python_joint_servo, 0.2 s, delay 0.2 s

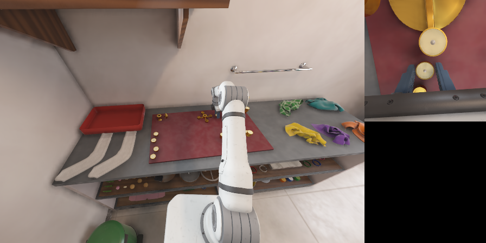R joints 6 56 66 -14 56 83, 750 -112 36, 3 -20 -98, -99 -15 0, 37. Torso joints 457. Base. Camera 5 152 691, 71 2 -70, 3 -100 0
arm.servo_j([0.097, 0.976, 1.157, -0.246, 0.971, 1.457])
arm.gripper.move(0.037)
torso.move(0.457)
base.move(0.000, 0.000, 0.000)

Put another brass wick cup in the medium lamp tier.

arm.servo_j([0.097, 0.972, 1.159, -0.246, 0.971, 1.457])
arm.gripper.move(0.000)
